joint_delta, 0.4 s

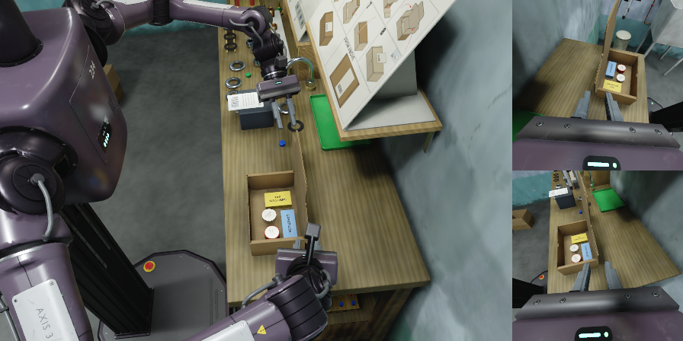R joints 36 61 -43 97 -60 19 36, 498 -176 177, 15 76 -63, 98 -20 0, 27. L joints 43 63 -52 93 -59 24 34, 503 197 177, 13 -77 -63, -99 -17 1, 27. Torso joints 798. Base. Camera 416 -567 916, -1 64 -77, 99 -8 -8

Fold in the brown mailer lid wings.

R499501500501500501500500 L517487493482482505480500 B500500500
